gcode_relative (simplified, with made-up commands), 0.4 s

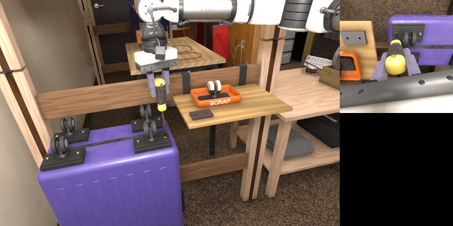R 809 -189 845, -1 0 -100, 72 70 0, 32. Base. Camera 568 364 1101, 32 -82 -48, -94 -32 -7

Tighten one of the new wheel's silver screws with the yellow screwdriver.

G91 G1 X-1.3 Y-1.5 Z-0.2 A-0.2 B0.0 C-24.7 S23.9
